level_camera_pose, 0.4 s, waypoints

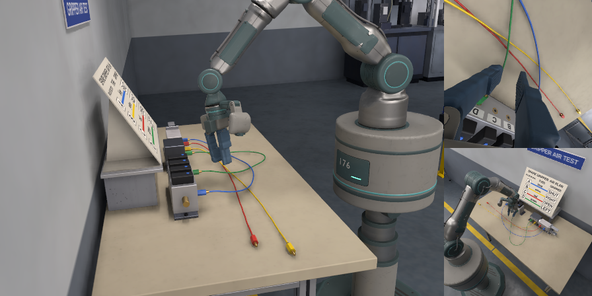R -9 471 1212, 14 98 -14, 66 -20 -73, 30. Base. Camera 554, -1 33 94, 100 4 0
R498618553514598486566480427030 B500500500

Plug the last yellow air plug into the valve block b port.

R512618519519598490586479454030
